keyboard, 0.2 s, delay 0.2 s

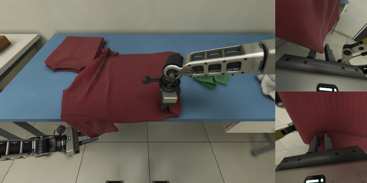R 111 452 304, 0 100 0, 0 0 100, 21. L -205 597 225, 88 31 36, 37 0 -93, 25. Base. Head 0 50. Camera 1270, 0 77 64, 100 0 0

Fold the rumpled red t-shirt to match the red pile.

R> x10 L> x10
